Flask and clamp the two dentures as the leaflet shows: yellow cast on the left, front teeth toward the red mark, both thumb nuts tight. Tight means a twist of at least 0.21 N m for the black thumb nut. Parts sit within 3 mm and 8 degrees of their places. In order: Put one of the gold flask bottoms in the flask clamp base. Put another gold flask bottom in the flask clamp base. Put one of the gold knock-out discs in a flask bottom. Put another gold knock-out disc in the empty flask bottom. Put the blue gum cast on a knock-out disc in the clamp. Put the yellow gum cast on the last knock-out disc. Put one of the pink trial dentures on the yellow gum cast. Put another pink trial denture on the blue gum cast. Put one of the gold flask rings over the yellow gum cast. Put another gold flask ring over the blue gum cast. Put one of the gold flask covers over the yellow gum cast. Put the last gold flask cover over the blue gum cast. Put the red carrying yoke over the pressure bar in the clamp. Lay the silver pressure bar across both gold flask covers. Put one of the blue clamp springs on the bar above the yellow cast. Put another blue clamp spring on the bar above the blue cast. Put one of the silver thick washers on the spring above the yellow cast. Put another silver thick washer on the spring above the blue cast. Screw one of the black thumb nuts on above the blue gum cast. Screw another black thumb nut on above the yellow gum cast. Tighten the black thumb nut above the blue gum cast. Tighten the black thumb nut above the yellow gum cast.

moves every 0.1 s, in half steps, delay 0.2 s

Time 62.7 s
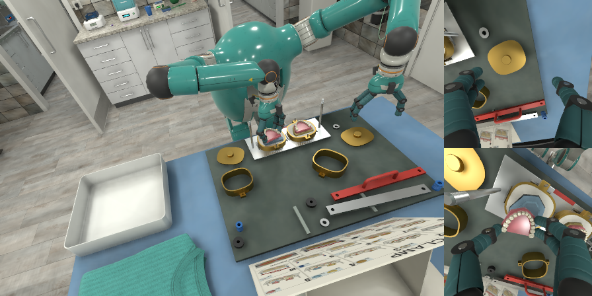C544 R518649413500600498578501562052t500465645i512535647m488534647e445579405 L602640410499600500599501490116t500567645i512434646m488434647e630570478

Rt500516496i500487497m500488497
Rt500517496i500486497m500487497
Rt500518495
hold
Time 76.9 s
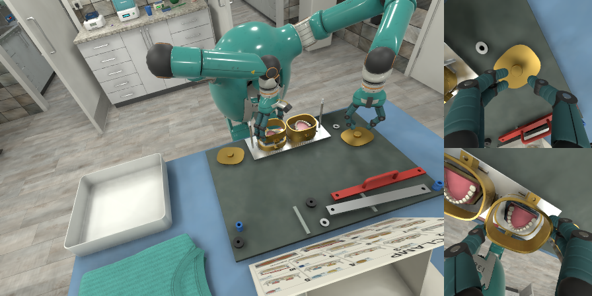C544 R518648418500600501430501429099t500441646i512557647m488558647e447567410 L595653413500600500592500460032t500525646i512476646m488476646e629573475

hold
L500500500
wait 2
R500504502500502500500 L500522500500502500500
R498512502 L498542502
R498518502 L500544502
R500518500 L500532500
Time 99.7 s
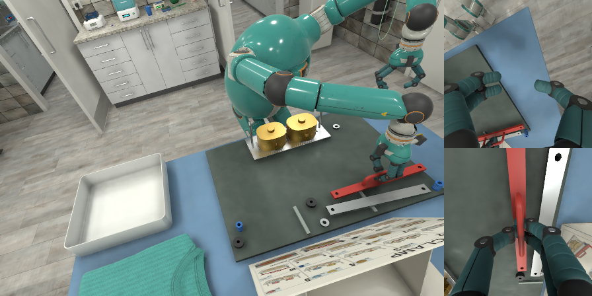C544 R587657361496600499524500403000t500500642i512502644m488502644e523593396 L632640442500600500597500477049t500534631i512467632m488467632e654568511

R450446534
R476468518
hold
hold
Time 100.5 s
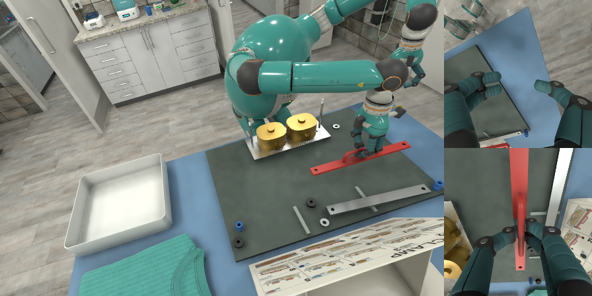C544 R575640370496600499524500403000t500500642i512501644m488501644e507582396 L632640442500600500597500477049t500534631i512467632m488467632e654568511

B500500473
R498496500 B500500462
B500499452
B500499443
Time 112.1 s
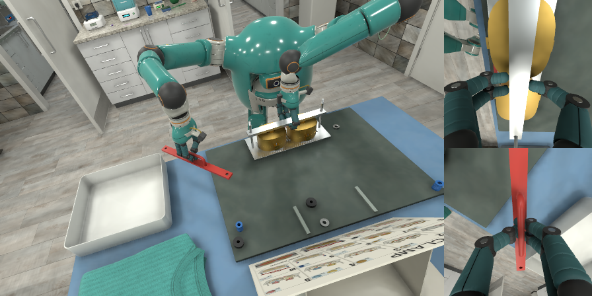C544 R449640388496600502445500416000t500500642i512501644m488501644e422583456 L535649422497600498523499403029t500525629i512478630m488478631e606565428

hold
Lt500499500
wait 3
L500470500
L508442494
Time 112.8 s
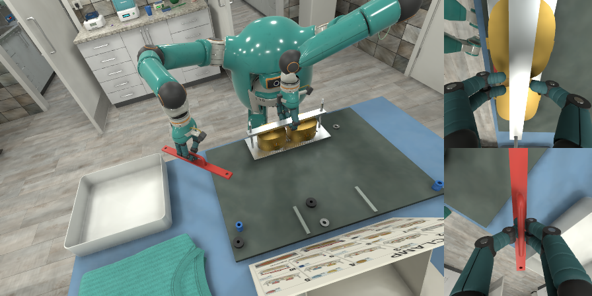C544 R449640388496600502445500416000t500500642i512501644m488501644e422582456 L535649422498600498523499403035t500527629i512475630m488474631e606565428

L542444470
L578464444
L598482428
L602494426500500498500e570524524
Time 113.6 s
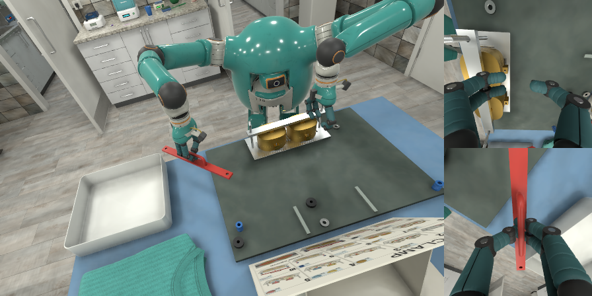C544 R449640388496600502445500416000t500500642i512501644m488501644e422583456 L560638404498600499523500403035t500526629i512475630m488474631e627569436

L596552432e528536502
L588552434500500498500e520532498
L574546448e512522498
L554532462e506514498
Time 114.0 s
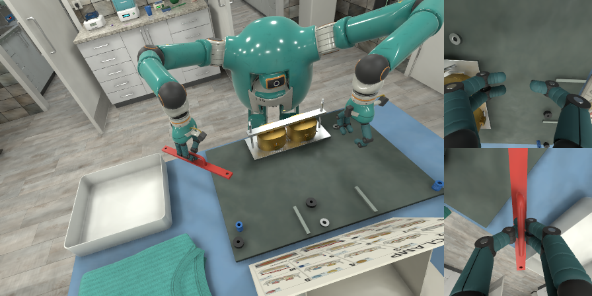C544 R449640388496600502445500416000t500500642i512501644m488501644e422582456 L580646389499600500523500403035t500526629i512475630m488474631e636577438

L528516480e504510498
hold
hold
L500500502
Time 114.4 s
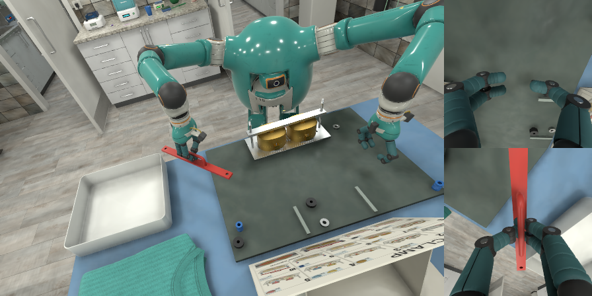C544 R449640388496600502445500416000t500500642i512501644m488501644e422582456 L592654380499600501523501403035t500526629i512475630m488474631e637581437

hold
Lt500506506i500494506m500494506
Lt500518514i500479514m500480514
Lt500536516i500463516m500463516
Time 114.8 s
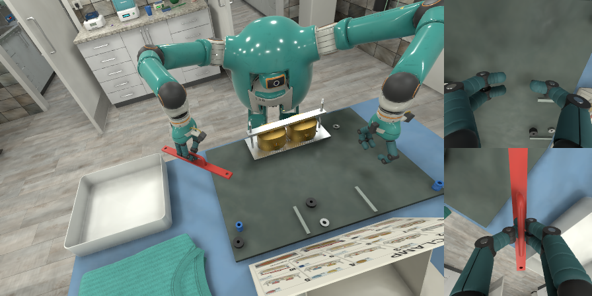C544 R449640388496600502445500416000t500500642i512501644m488501644e422582456 L592654380499600500523500403035t500526629i512475630m488474631e638581437

Lt500536510i500460509m500460509
L500500500t500530502
Lt500516499i500487499m500487499
Ri500481489m500481489
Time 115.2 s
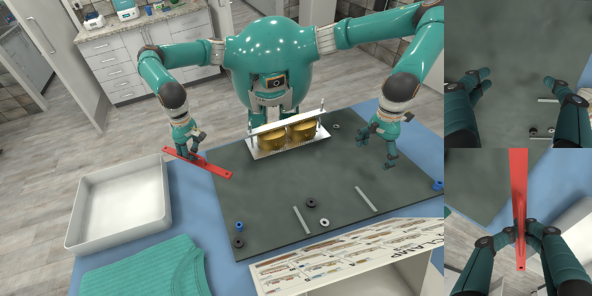C544 R449640388496600502445500416000t500500642i512501644m488501644e422582456 L592654380499600500523500403113t500564647i512434647m488434647e638581437

Rt500522483i500482489m500482489
L502498500t500495500i500505500m500505500
Ri500481489m500481489 L506496496t500488500i500513500m500512500
L512492492t500488500i500512500m500512500
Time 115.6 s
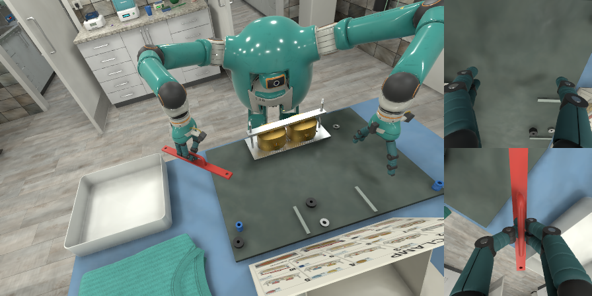C544 R449640388496600502445500416000t500500642i512501644m488501644e422582456 L592654380499600500523500403126t500575646i512426646m488426646e638581437

Rt500523484 L514490490t500490500i500511500m500511500
L514490490t500493500i500512500m500511500
L516490488t500495500i500512500m500511500
L516490490t500495500i500512500m500511500
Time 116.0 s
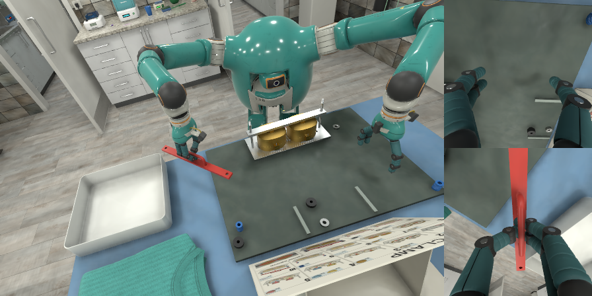C544 R449640388496600502445500416000t500501642i512501644m488501644e422582456 L594653378499600500523500403105t500562646i512440647m488439647e638581437

L518490488t500494499i500512500m500511500
L520488484500500498500t500493499i500512500m500511500
L524486482t500492500i500512500m500512500
L524486482502500500500t500491500i500512500m500512500
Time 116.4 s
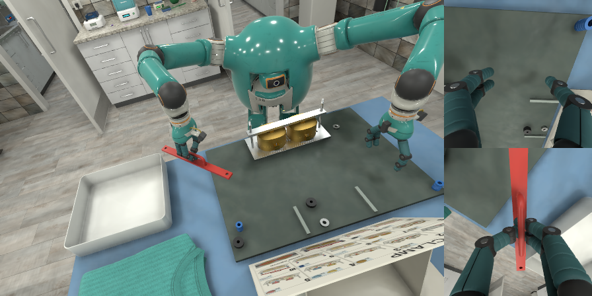C544 R449640388496600502445500416000t500501642i512501644m488501644e422582456 L598651376499600500523501403085t500555646i512454647m488453647e638581437

L526486482t500490500i500512500m500512500
L526486482t500491500i500512500m500512500
L526488482t500490500i500506500m500512500
L526490482t500488500i500505500m500506500
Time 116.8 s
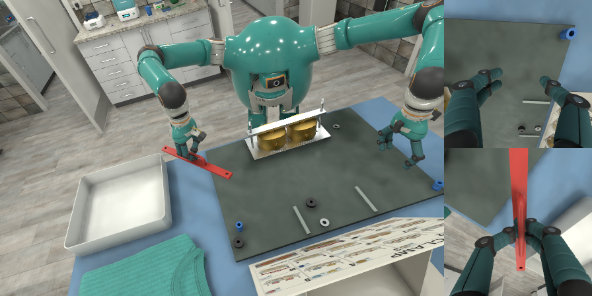C544 R449640388496600502445500416000t500501642i512501644m488501644e422582456 L603648372499600501523502403060t500544646i512468647m488467647e637581437

L528494480t500488500i500504500m500505500
L528498480t500488500
L528500480t500493498i500507498m500508498
L528500480t500497500i500501500m500501500
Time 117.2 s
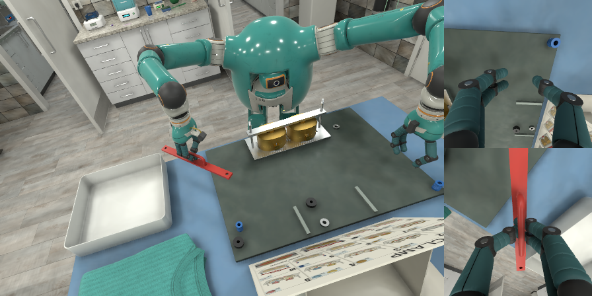C544 R449640388496600502445500416000t500501642i512501644m488501644e422582456 L609645367499600502523502403036t500530646i512477647m488477647e636582435

L528502480t500494499i500504499m500504499
L528502480t500486496i500509497m500509497
L526504480502500500500t500499500i500498500m500498500
L526508480m500495501
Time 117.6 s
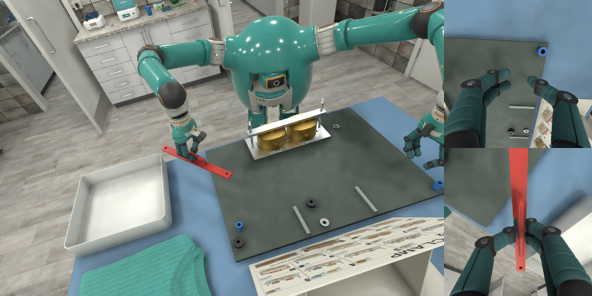C544 R449640388496600502445500416000t500501642i512501644m488501644e422582456 L615646363499600502523502403024t500522645i512481646m488481646e635584433

L524510482
L526510484t500503501i500497501
L526510482500500498500
L526512482
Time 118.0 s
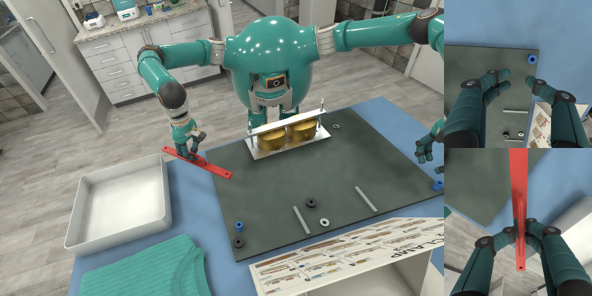C544 R449640388496600502445500416000t500501642i512501644m488501644e422582456 L620647359499600503523503403025t500522645i512479646m488480646e633586431

L522512484
L518510488
L512508492
L506508494
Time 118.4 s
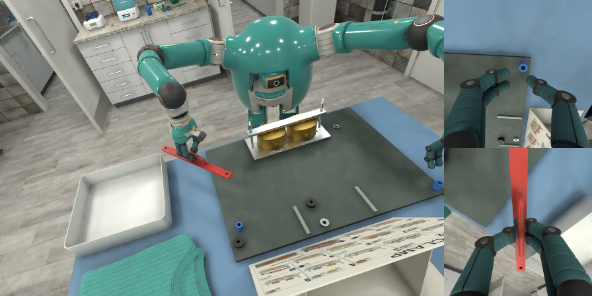C544 R449640388496600502445500416000t500501642i512501644m488501644e422582456 L625650355500600503523503403027t500522645i512478646m488479646e629589427

L506508496
L506508496
L506508496
L504506496
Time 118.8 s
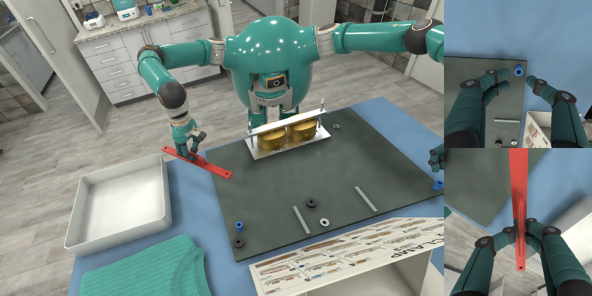C544 R449640388496600502445500416000t500501642i512501644m488501644e422582456 L627651354500600503523503403027t500522645i512478646m488479646e629590426

L502504498
hold
hold
hold
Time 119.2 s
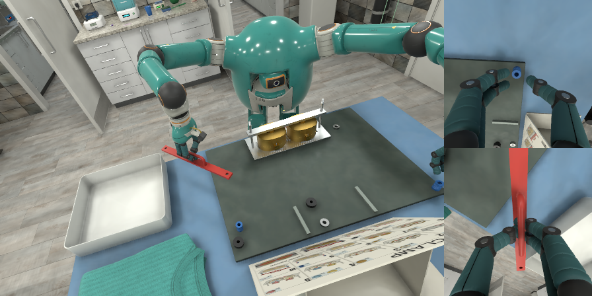C544 R449640388496600502445500416000t500501642i512501644m488501644e422582456 L628653353500600503523503403027t500522645i512478646m488479646e628591426

hold
L498520502
L494540502502500502500
L496542502e500512494
L498530500e498504498
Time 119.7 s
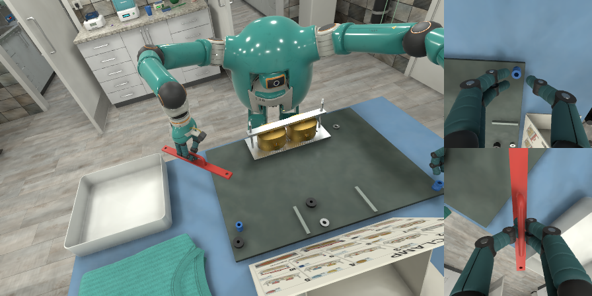C544 R449640388496600502445500416000t500501642i512501644m488501644e422582456 L627654353500600503523503403027t500522645i512478646m488479646e628592426

L498516500
hold
hold
Lt500497500i500504500m500504500
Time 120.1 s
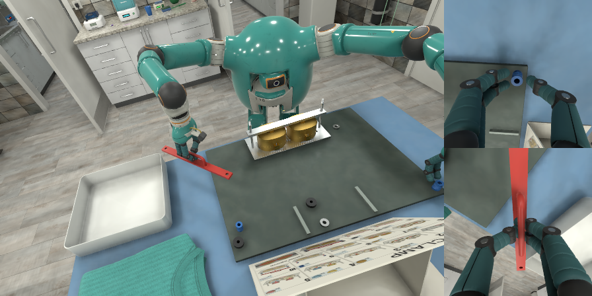C544 R449640388496600502445500416000t500501642i512501644m488501644e422582456 L627661353499600504523504403027t500522645i512478646m488479646e628594425

Lt500496500
Lt500496500i500505500m500505500
Lt500496500i500505500m500505500
Lt500496500i500505500m500505500
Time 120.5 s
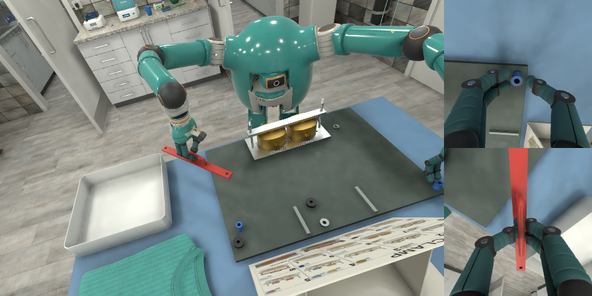C544 R449640388496600502445500416000t500501642i512501644m488501644e422582456 L627661353499600504523504403023t500520645i512481646m488481646e628594425

Lt500496500i500505500m500505500
Lt500498500i500505500m500501500
Lt500501500i500505500m500499500
Li500502500
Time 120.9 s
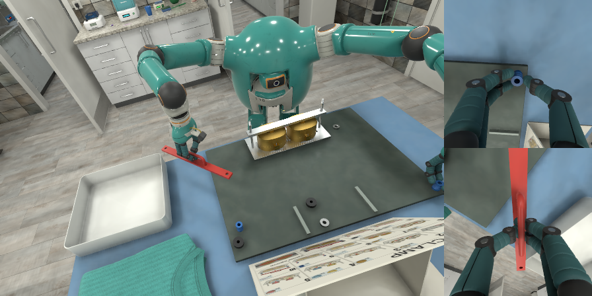C544 R449640388496600502445500416000t500501642i512501644m488501644e422582456 L627661353499600504523504403014t500516645i512486646m488485647e628594425

Lt500487495i500508496m500511496
Lt500477489i500514493m500518492
Lt500480490m500517493
Lt500479489i500514493m500520491
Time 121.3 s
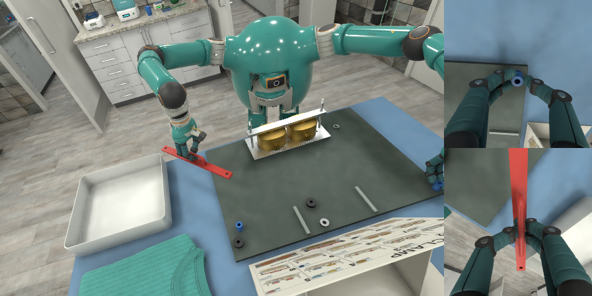C544 R449640388496600502445500416000t500501642i512501644m488501644e422582456 L627661353499600504523504403012t500516645i512490646m488485647e628594425

Lt500480490i500513494m500521491
Li500511495
hold
hold
L496476508
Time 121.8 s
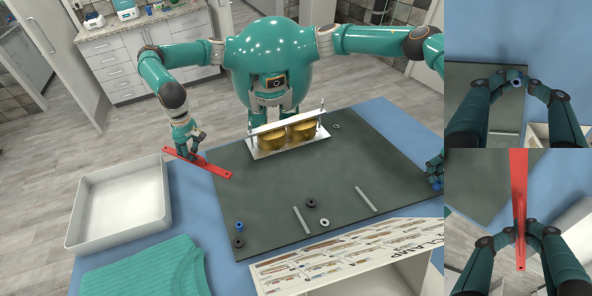C544 R449640388496600502445500416000t500501642i512501644m488501644e422582456 L627661353499600504523504403007t500513644i512493644m488485647e628594425

L488452518
L468440540
L450442564
L436440580t500480490m500523490
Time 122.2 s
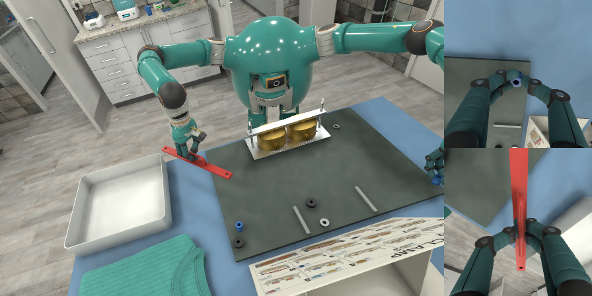C544 R449640388496600502445500416000t500501642i512501644m488501644e422582456 L623653357499600504523504403007t500513644i512493644m488485647e632588429

L430438588t500477488i500513494m500525488
L426436590t500474485i500515493m500527486
L426438592t500472484i500516492m500529485
L426444594
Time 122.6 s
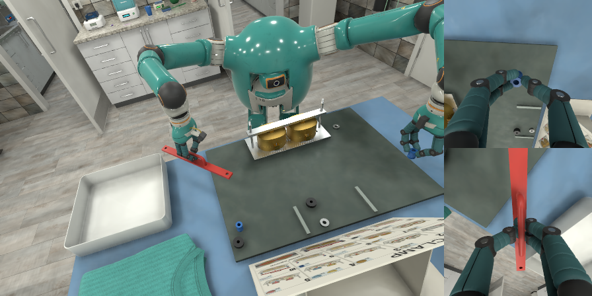C544 R449640388496600502445500416000t500501642i512501644m488501644e422582456 L609640375499600503523503403006t500512644i512494644m488485647e641580441

L424450596
L422456598502500502500i500514493m500530484e508478526
L420462600e502476520
L420468600
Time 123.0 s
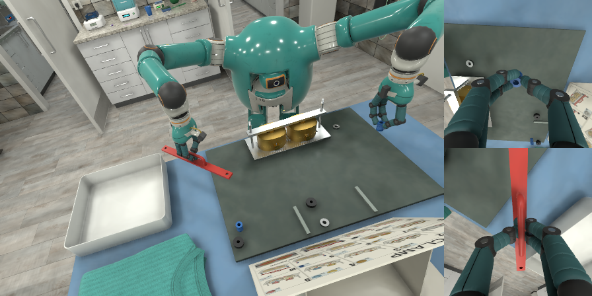C544 R449640388496600502445500416000t500501642i512501644m488501644e422582456 L596631393500600502523502403005t500512644i512495644m488485647e644577446

L418474602
L418480602e484486492
L420482600e478488482
L436490580e478488482
